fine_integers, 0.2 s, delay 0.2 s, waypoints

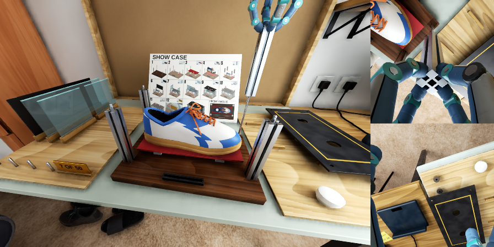R 362 -334 312, 1 0 -100, 69 73 1, 126, tips 0 -71 123, 96 0 108, 0 71 123, -96 0 109. L 551 39 332, 0 0 -100, 95 32 0, 16, tips 0 14 123, 15 0 122, 0 -15 122, -15 0 122. Base. Head 28 32. Camera 157 41 292, 76 39 -52, 46 -89 0
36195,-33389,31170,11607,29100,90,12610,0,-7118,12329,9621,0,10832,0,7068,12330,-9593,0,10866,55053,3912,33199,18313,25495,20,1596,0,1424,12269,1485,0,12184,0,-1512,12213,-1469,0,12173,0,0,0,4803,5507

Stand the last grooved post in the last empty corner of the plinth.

36187,-33383,31172,11605,29102,87,12540,0,-7123,12327,9581,0,10863,0,7060,12336,-9533,0,10941,55170,3783,28776,18321,25571,-28,184,0,-652,10903,-915,600,10684,0,488,11013,1031,600,10473,-90,0,0,4776,5503
